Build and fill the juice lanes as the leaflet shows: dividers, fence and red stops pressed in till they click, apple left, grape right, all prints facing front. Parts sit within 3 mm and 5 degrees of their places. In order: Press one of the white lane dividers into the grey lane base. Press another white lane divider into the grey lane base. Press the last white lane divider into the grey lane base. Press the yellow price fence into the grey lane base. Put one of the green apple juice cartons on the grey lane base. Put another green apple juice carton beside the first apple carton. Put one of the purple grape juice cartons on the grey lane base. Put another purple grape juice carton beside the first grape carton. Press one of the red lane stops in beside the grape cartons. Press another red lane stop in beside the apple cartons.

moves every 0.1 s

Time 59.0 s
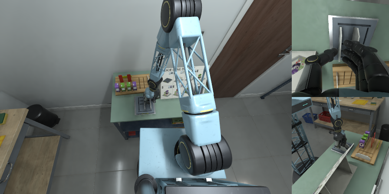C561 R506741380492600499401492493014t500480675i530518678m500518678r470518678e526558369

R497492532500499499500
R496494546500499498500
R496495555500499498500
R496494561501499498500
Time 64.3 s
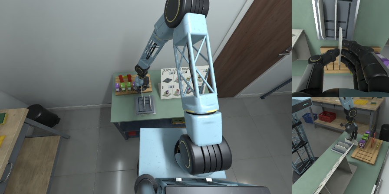C561 R485729394495600500400495492000t500488675i530509677m500509677r470509678e529554367

R482520445
R485523454499500502500
R490523468
R495519481
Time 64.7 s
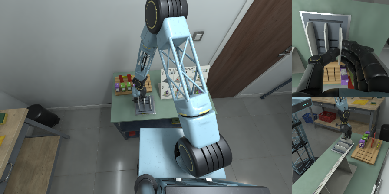C561 R480737379492600500401492492000t500488675i530509677m500509677r470509678e512556363

R498511492
hold
hold
hold
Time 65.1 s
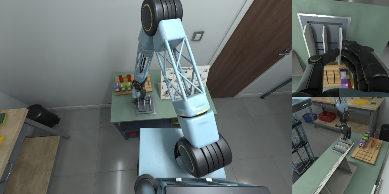C561 R479740377492600499401492492000t500488675i530509677m500509677r470509678e508558363

hold
R500505499500500501500
R500510499500500502500
R500511499
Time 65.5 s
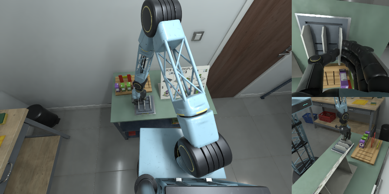C561 R479742377491600499401491492000t500488675i530509677m500509677r470509678e508559364

R500507500
R500505499
R501505500
R501506500
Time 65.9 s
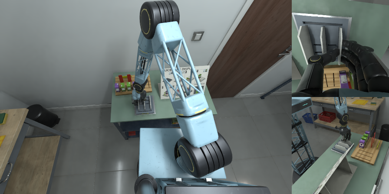C561 R479744376491600499401491492000t500488675i530509677m500509677r470509678e507562365

R500507500t500524488m500486494r500484493
R500508499
R500507500
R501509500
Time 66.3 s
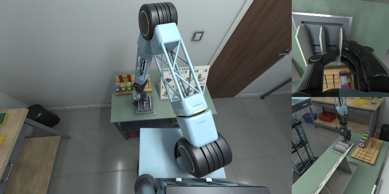C561 R479746377490600499401490492000t500488675i530509677m500509677r470509678e505564366

R500510500
R500510500
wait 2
R500508500t500513494i500493497m500493497r500492497
R500506500t500499500i500499500m500499500r500499500
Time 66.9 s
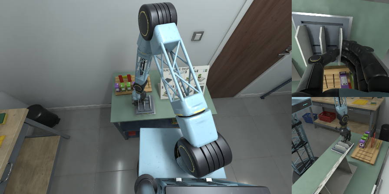C561 R479746377490600500401490492000t500488674i530510677m500509677r470509678e505564366

R500505500i500501500m500501500r500501500
hold
R500502499t500499500i500501500m500501500r500501500
R500499499i500501500m500501500
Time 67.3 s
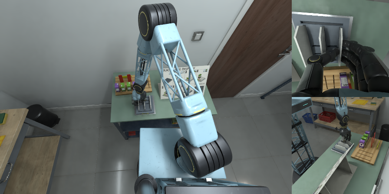C561 R479747377491600499401491492001t500486675i530511678m500511678r470511678e505564366

Rt500495500i500505500m500505500r500505500
Rt500494500i500506500m500506500r500508499
Rt500494501i500505500r500507500
Rt500497501r500504500
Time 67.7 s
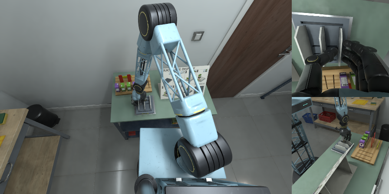C561 R479747376491600499401491492012t500481675i530516678m500516678r470517678e505564366

hold
R500495500t500496500i500505500m500505500r500504500
R500488500t500493500i500508500m500508500r500508500
R499482502t500490500i500511500m500511500r500511500
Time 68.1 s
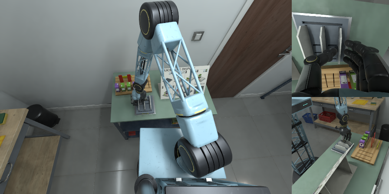C561 R479744376491600499401491492023t500476676i530522678m500522678r470522678e506562365

R497481506t500488500i500512500m500512500r500512500
R490480516t500488500i500512500m500512500r500512500
R481478527500500499500t500487500i500512500m500512500r500512500
R474476538t500487500i500512500m500512500r500512500
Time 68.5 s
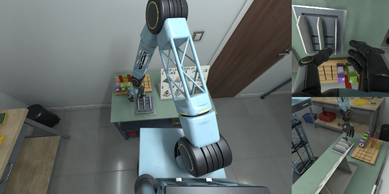C561 R475737382491600500401491492047t500464676i530534678m500534678r470535678e512557365

R470475544500499498500t500487500i500512500m500512500r500512500
R469476548t500487500i500512500m500512500r500512500e518507509
R469477550500500498500t500487500i500512500m500512500r500512500e512511509
R470480551t500487500i500512500m500512500r500512500
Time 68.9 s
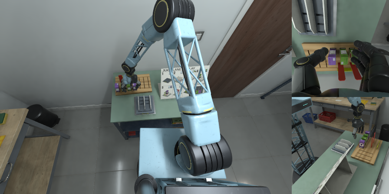C561 R463727401494600499401494491075t500450676i530548678m500548678r470549678e519559368

R470482551501499499500t500488500i500512500m500512500r500512500
R471485553501499498500t500488500i500512500m500512500r500512500
R472489554501499498500t500488500i500512500m500512500r500512500
R474495556t500487500i500512500m500512500r500511500
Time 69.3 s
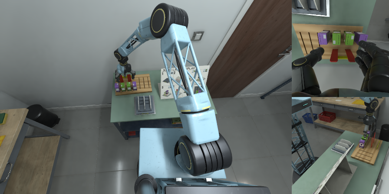C561 R450720425497600499401497490106t500435676i530565678m500564678r470565678e517569372

R477502557501500499500t500486500i500512500m500512500r500511500
R482511554501500498500t500488500i500511500m500511500r500511500
R487522549501499498500t500491500
R493533539m500504500
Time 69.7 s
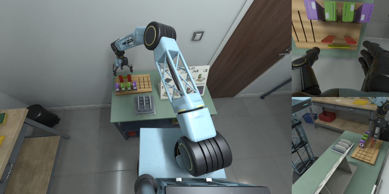C561 R443725446499600498401499489131t500422676i530577678m500576678r470577678e511588377

R500540528502500499500
R503539516
R502531507
R501520502
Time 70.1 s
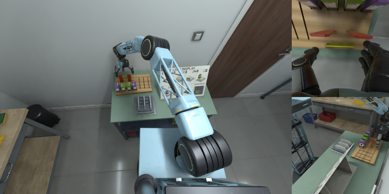C561 R443739452500600499401500489134t500420676i530577678m500577678r470577678e507606379

R501509500
hold
hold
hold
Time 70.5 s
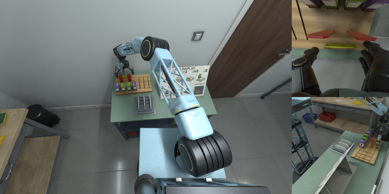C561 R443741452500600500401500489134t500420676i530577678m500577678r470577678e506607379

Ri500501500r500501500
Rt500498500i500508498m500502500r500508498
Rt500494501i500524493m500507501r500524493
Rt500491500i500532489m500510500r500532489
Rt500490500i500538482m500510500r500537482
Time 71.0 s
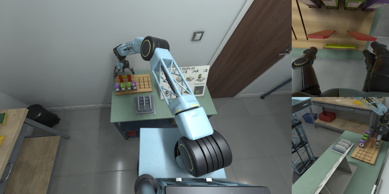C561 R443741452500600500401500489149t500413676i530603671m500586678r470603671e506607379

Ri500527484r500527484
Rt500496500m500503500
hold
Ri500502498
R500500500t500502500m500498500
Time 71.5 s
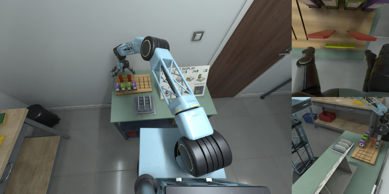C561 R443741452500600500401500489152t500407676i530623659m500591678r470625657e506607379

R500503500t500505500m500495500
R500506500t500508500m500492500
R501508500t500510499m500490499
R500508500t500502501i500502498m500495502
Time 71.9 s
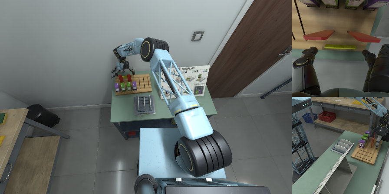C561 R444743452500600500401500489139t500417676i530622659m500580678r470625657e506608379

R500508500t500512503i500499500m500479504r500497503
R500508500t500499500i500503497m500499500r500500499
R501510500t500501499r500500499
R501513499500499500500t500499498i500506495m500508497r500502498
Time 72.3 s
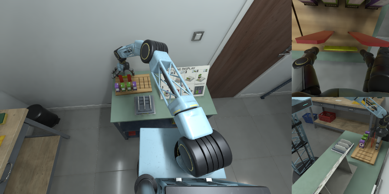C561 R444747452500600500401500489134t500419677i530621661m500576679r470623657e505611379

R500515499t500504500i500504497m500493500r500501500
R499513500t500517503i500499500m500472502r500497503
R500507500t500503500i500502498m500499500r500500501
R501503500t500497498m500510498
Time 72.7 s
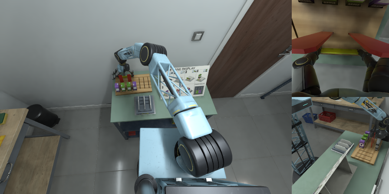C561 R444751452500600500401500488119t500426678i530622659m500568680r470624658e505616379

R502501500t500493497m500514497
Rt500497498m500503498
Rt500504499m500494499
Rt500508500m500488500
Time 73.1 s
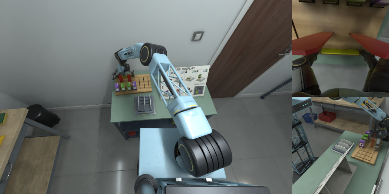C561 R444752452500600500401500488126t500424676i530624657m500573677r470624658e505616379

Rt500507500m500494500
Rt500508500m500494500
Rt500502501m500494501
Rt500510502i500496504m500475501r500498501
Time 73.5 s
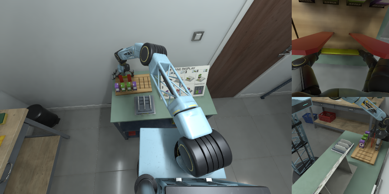C561 R444752452500600500401500488117t500428676i530624657m500569677r470624658e504616379

Rt500523502i500493506m500456497r500495504
Rt500532501i500493506m500446493r500492507
Ri500492506m500448493r500493506
Rt500535499i500492506m500447492r500494504
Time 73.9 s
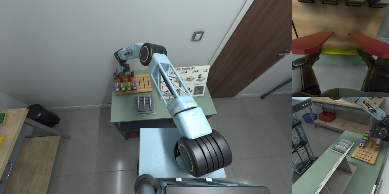C561 R443751452500600500401500488113t500429677i530616664m500565678r470613666e504616379

Rt500533499i500492506m500449492r500495504
Rt500531499i500492505m500451493r500497502
Rt500528500i500492505m500453494
R501496500t500526501i500493504m500457496
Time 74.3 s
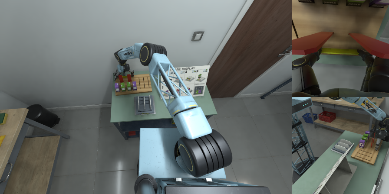C561 R443751452500600500401500488113t500429676i530606671m500565678r470608670e504616379

R501488500t500524501i500492504m500460497r500498501
R501477500500503500500t500523501m500462497
R502468500500506500500t500522501i500494503m500463497r500497502e507473500
R506459498500512500500t500521501i500494503m500464497r500497502e510463500
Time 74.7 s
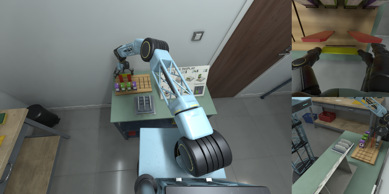C561 R444744452500600500400500492113t500429676i530600674m500565678r470606671e506609379

R511450495500520500500m500465498
R518445491499526500500r500499500
R524446485499530501500t500530500m500454494
R530453479499533501500t500535499m500447491
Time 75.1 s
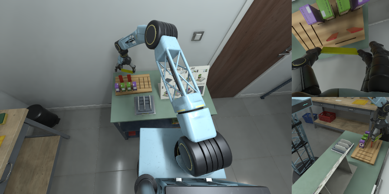C561 R450724449499600501403499525113t500428676i530595676m500565678r470604672e512586377

R535459473499536500500m500446491r500497502
R536466467499537500500t500535499r500495503
R535474462499538500500
R535482459499540500500r500499500
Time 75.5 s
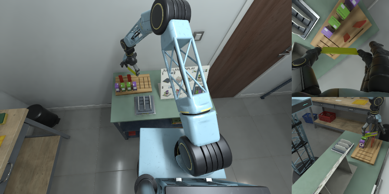C561 R466709434499600502434498575113t500429676i530595676m500565678r470600675e516561368

R533489456498540500500
R530494454499540500500r500499500
R527499453499540500500r500497501
R525504452499540500500
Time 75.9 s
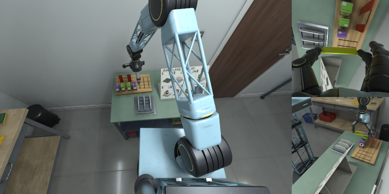C561 R478707416499600502486498599113t500429676i530595676m500565678r470598675e514545357

R523508452499540500500r500496502
R521511452499539500500
R518514451500539500500
R517518450500539500500
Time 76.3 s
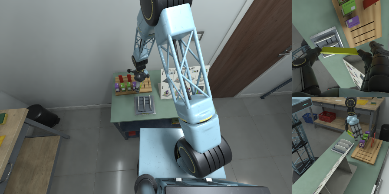C561 R485711399500600502534498594113t500429676i530595676m500565678r470595676e508538349

R515521449500540500500
R514524448499539500500
R513528447499538499500
R511532448499537499500
